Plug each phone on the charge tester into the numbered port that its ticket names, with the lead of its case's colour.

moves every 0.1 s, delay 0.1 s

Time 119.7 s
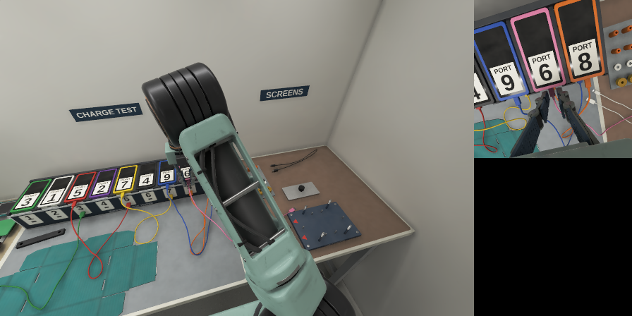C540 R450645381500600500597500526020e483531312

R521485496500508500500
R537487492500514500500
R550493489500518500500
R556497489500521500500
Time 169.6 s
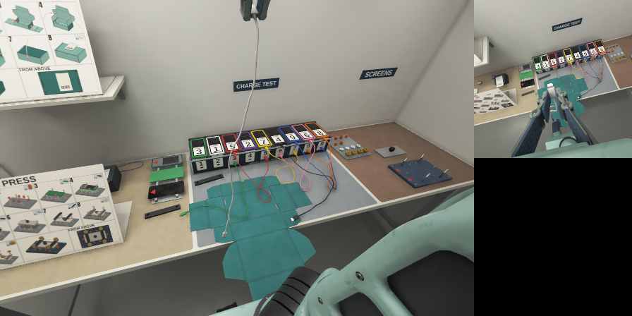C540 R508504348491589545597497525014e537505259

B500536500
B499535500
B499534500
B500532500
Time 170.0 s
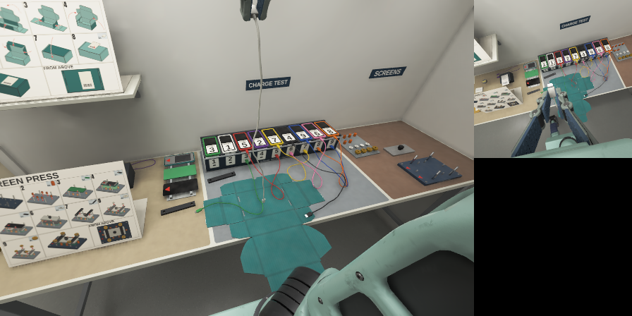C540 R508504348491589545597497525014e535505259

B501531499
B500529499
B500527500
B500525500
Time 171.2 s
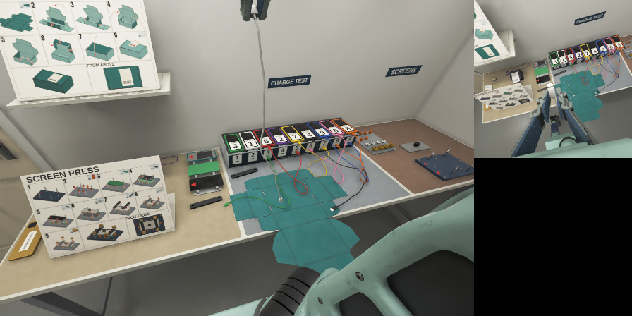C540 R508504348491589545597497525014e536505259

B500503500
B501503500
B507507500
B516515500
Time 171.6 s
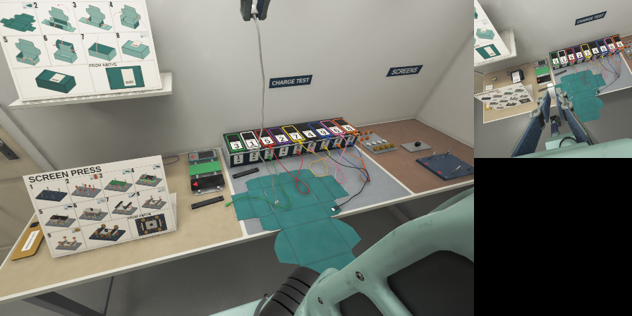C540 R508504348491589545597497525014e535505259

B525523500
B531529500
B533531500
B532529500
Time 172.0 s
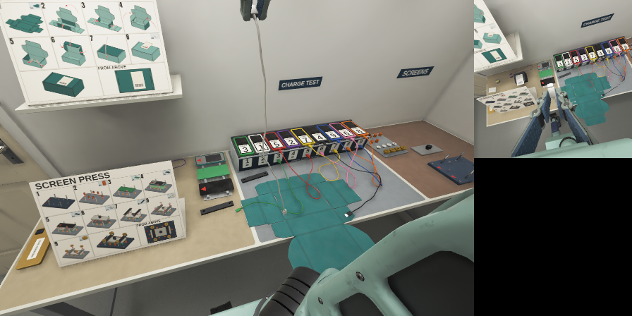C540 R508504348491589545597497525014e537505257

B528526500
B522521500
B514513501
B507505501
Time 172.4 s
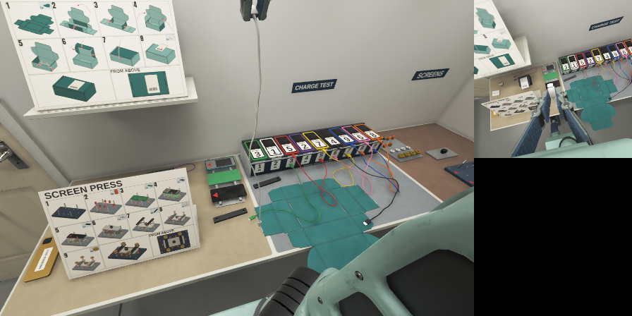C540 R508504348491589545597497525014e536505258

B511502500
B524504499
B537507500
B541509500
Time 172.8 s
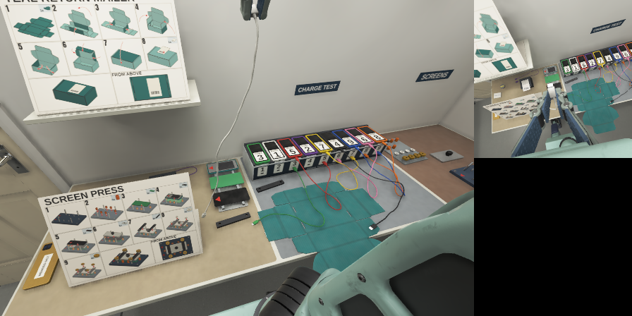C540 R508504348490588546597498525014e536505257

B535508500
B520504500
hold
hold
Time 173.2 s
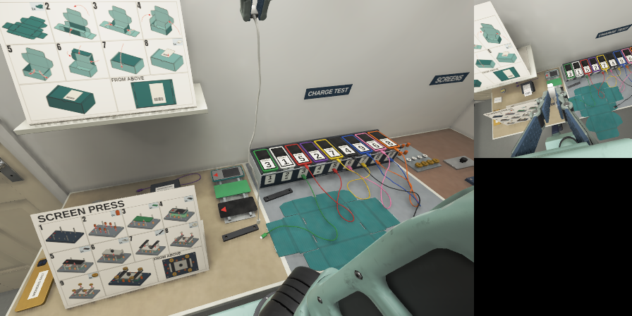C541 R508504348491589545597497525014e535505258

hold
hold
hold
hold
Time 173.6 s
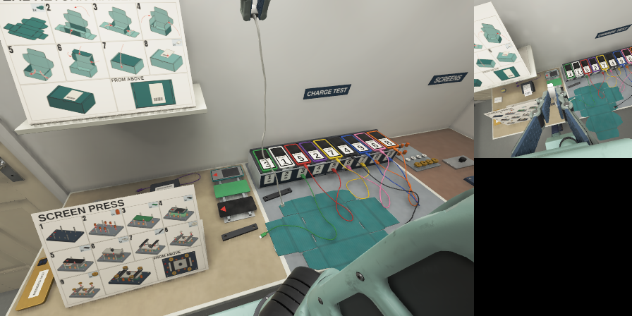C540 R508504348491589545597497525014e535505259

hold
hold
hold
hold
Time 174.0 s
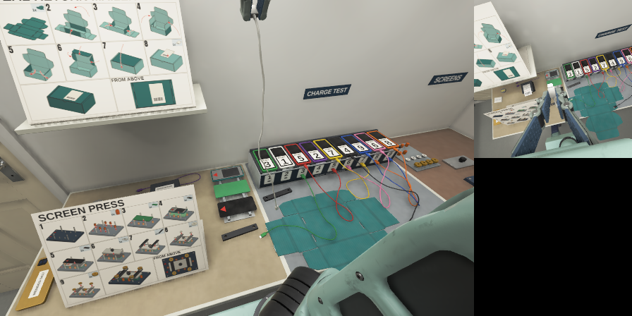C540 R508504348491589545597497525014e535505259

hold
hold
hold
hold
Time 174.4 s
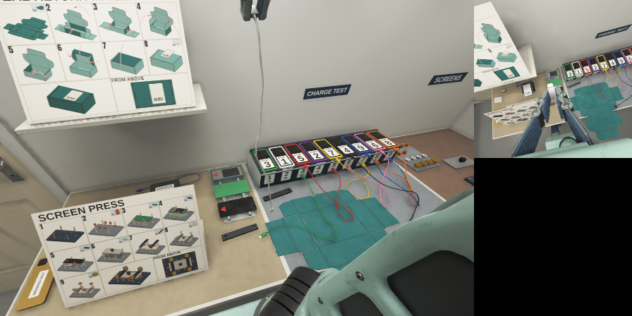C540 R508504348491589545597497525014e535505259

hold
hold
hold
hold
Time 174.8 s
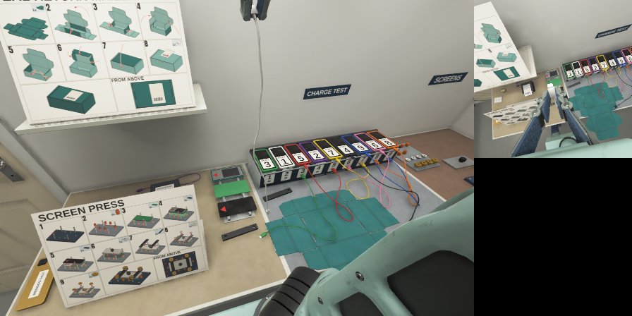C540 R508504348491589545597497525014e535505259

hold
hold
hold
hold
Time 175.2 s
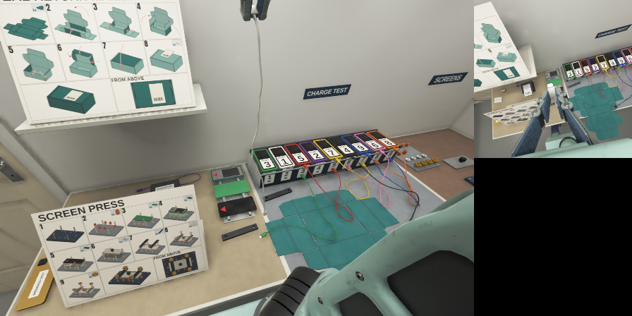C540 R508504348491589545597497525014e535505259

hold
hold
hold
hold
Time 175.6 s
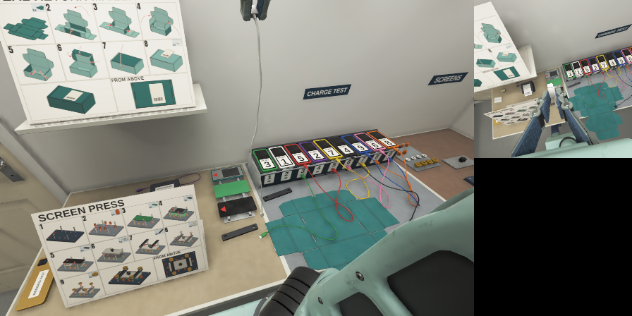C540 R508504348491589545597497525014e535505259

hold
hold
hold
hold
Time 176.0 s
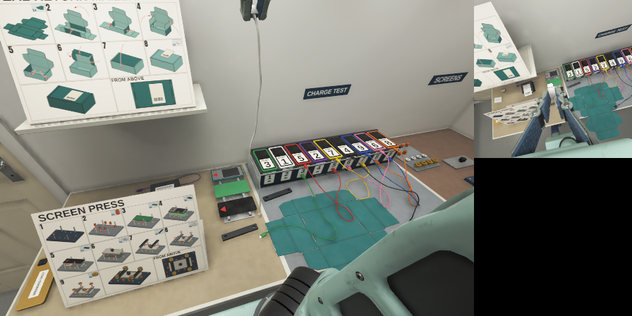C540 R508504348491589545597497525014e535505259

hold
hold
hold
hold
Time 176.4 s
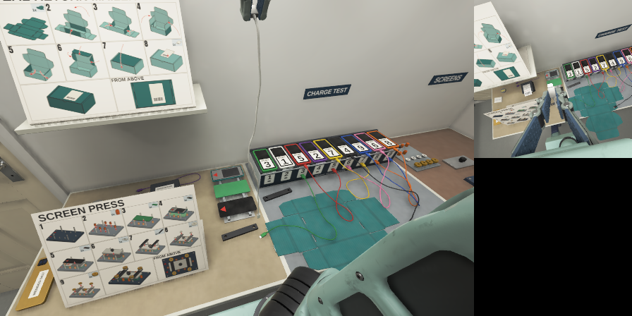C540 R508504348491589545597497525014e535505259

hold
hold
hold
hold
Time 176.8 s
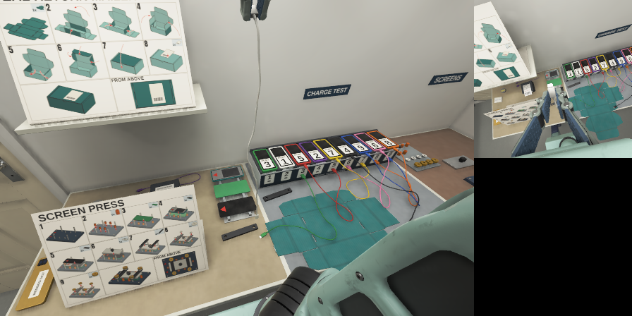C540 R508504348491589545597497525014e535505259

hold
hold
hold
hold
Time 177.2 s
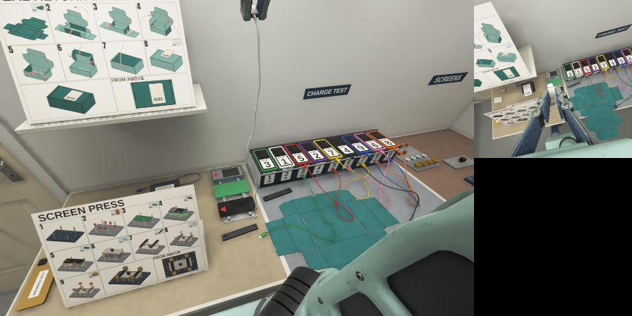C540 R508504348491589545597497525014e535505259

hold
hold
hold
hold
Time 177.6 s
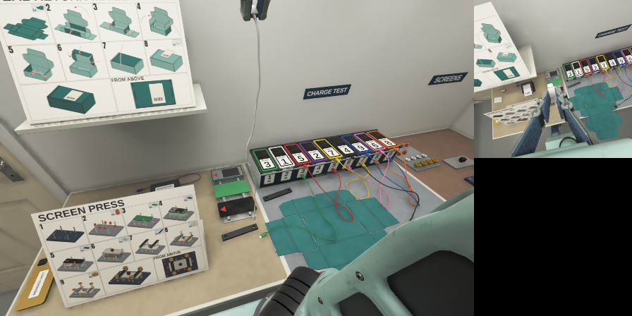C540 R508504348491589545597497525014e535505259

hold
hold
hold
hold
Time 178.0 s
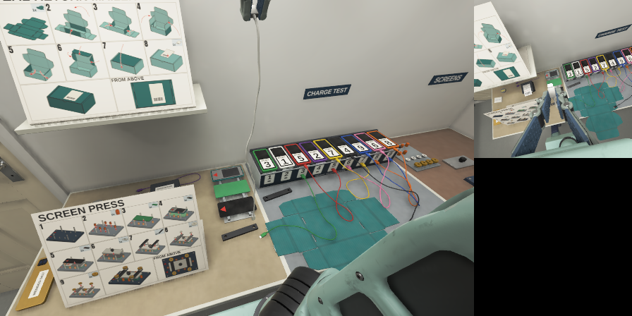C540 R508504348491589545597497525014e535505259

hold
hold
hold
hold
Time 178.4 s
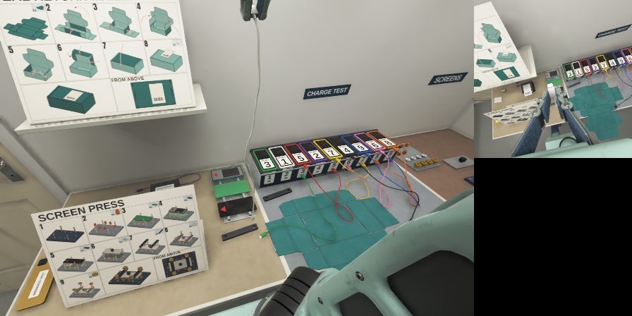C540 R508504348491589545597497525014e535505259

hold
hold
hold
hold
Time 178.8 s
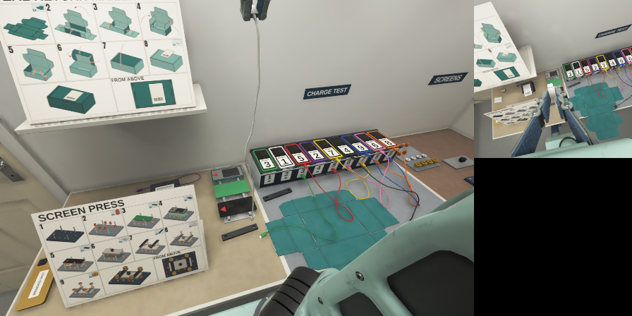C540 R508504348491589545597497525014e535505259

hold
hold
hold
hold
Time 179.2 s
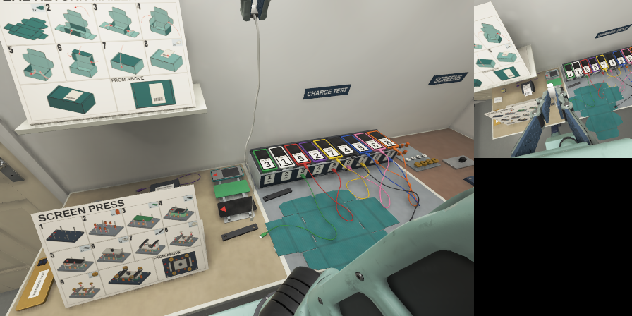C540 R508504348491589545597497525014e535505259

R503499500500501500500
R507499501
R514499502500502500500
R521500503500502498500
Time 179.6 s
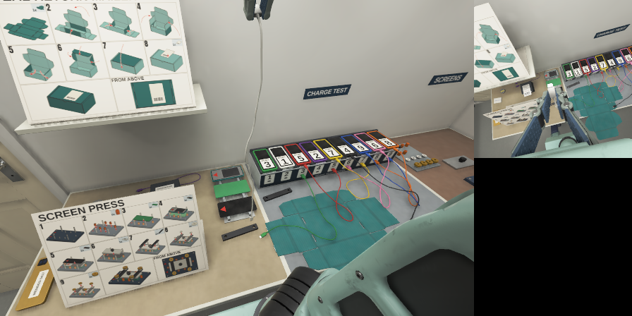C540 R510504348491589545597497524014e535505259

R529501505501503496500
R536502506501503495500
R544503507499504495500
R550504508498505494500
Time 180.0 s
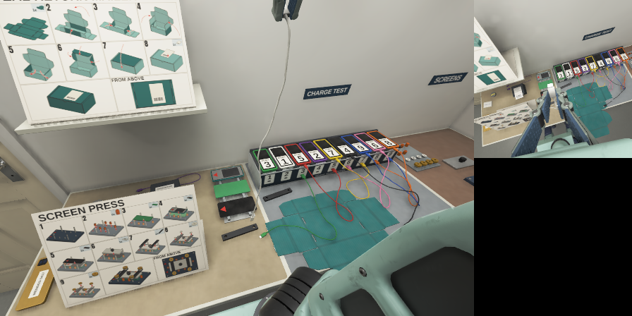C540 R523504351498589546598492520014e536505258

R558505510497506493500
R566505511498506492500
R573505513498506493500
R578504513498507493500
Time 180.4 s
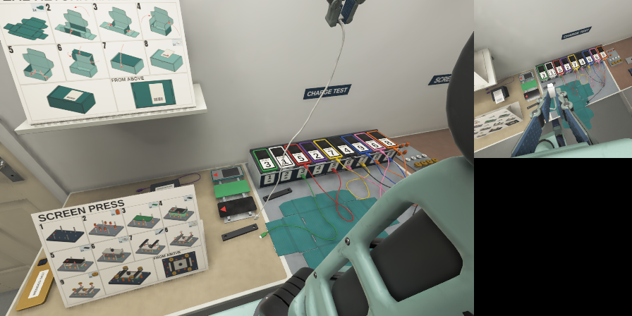C540 R546506354508590543598485513014e534505262

R572504512498507493500
R563503510499506494500
R560503510499505495500
R563507511501505495500e507510542
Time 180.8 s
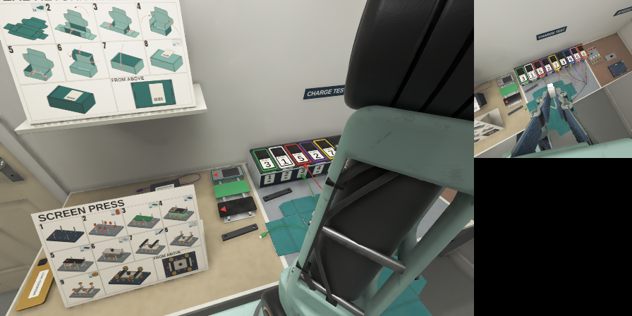C540 R579508360520590538597476505014e529505278

R566512511502505494500e513509531
R561513509502505494500
R554513508502504494500
R546516508502504495500
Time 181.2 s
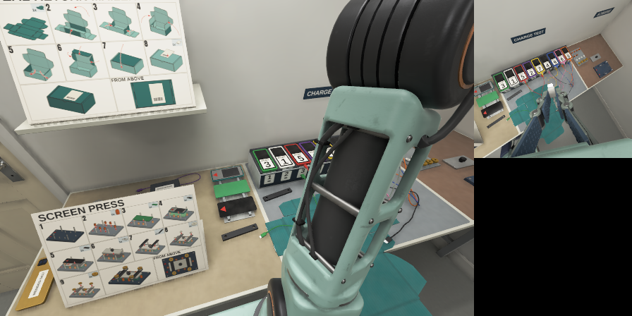C540 R606513364529588538595469498014e534510294

R538518507501503497500
R530522506499502500500
R523525505497502502500
R516526504496502503500
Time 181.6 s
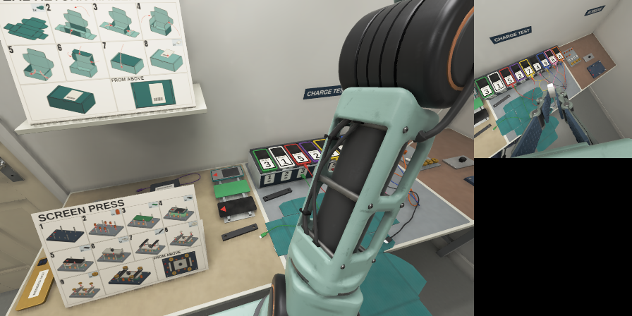C540 R622522367532588536594467494014e541513300

R506527503495501504500
R494536504493500507500
R482545505491499509500
R471552505490498510500e483501509
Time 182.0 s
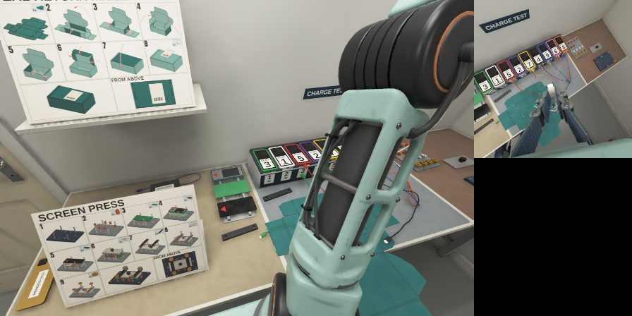C540 R623537369525593528597475496014e544516305

R462554503489497510500e479500507
R458553502489496510500e480500505
R457551501489495510500e482501505
R456552501488495510500
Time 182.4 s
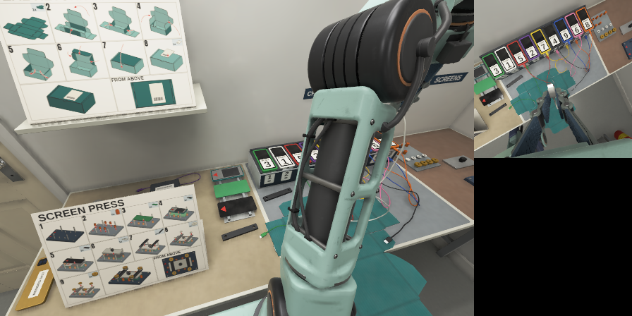C540 R607560370510599514599489504014e535516307

R456553502488495508500
R456555502492495505500
R456555501497495502500
R456554500500495501500
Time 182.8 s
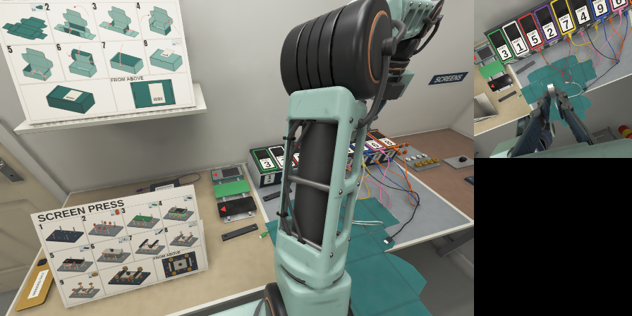C541 R587584370500600500599500512014e527516308

R458553502500495500500e480496491
R459554503500495500500e481499497
R459554503500495500500e483502501
R461556504500496500500e485505507
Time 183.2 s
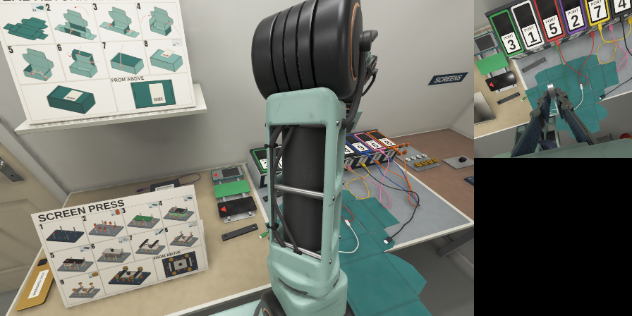C540 R569608371500600500598500520014e518514304

R463559506500497500500e485510514
R467557508501498500500e485514519
R469557509e485517523
R472555510e487520526
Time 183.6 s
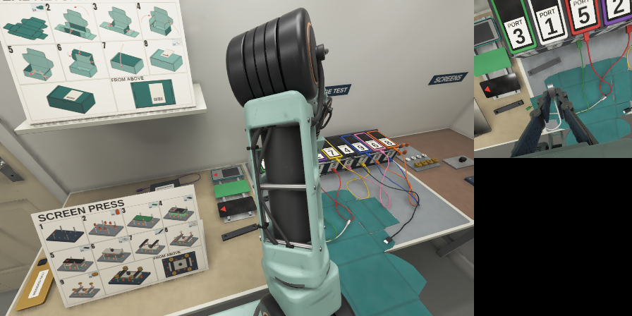C540 R553633374500600500597500524014e511518310

R474554513
R479546520
R484537525
R490523522
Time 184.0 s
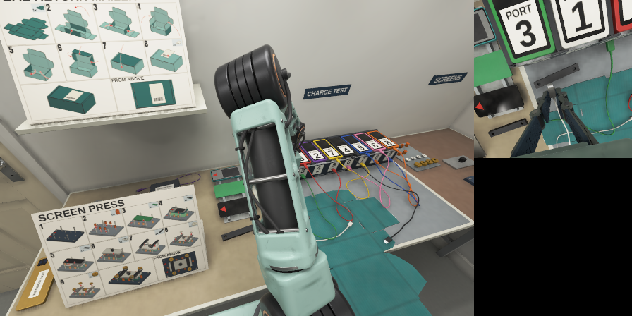C540 R543656381501600500597500524014e506529323

R495512515
R499503507
R500501502
hold
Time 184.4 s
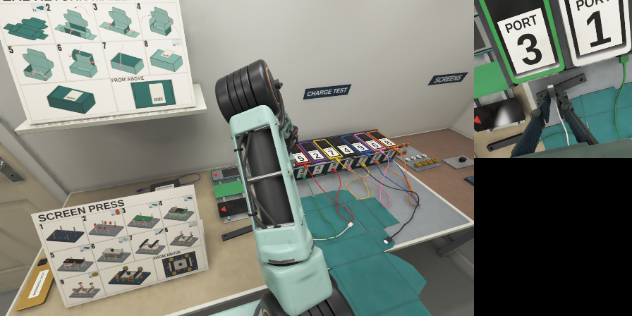C540 R541661387500600500597500524014e505535329

hold
hold
R496500509499499500500
R493501517
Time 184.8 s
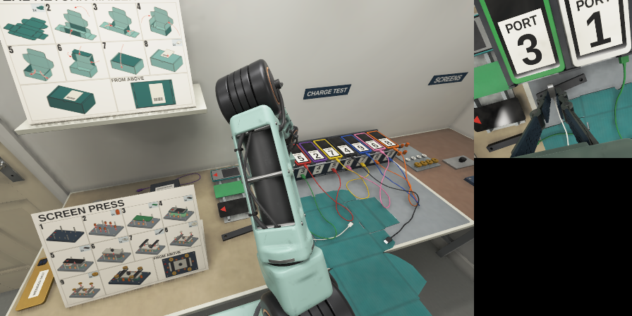C540 R541661387500600500597500524014e505535329

R495501514500499500500
R498500507
R499499505
R498500507
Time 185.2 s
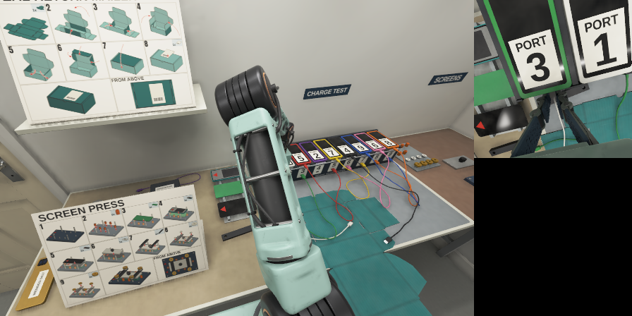C540 R539661392500600500597500526014e504538331

R498500509
R497500510
R497500513e496507504
R496501514
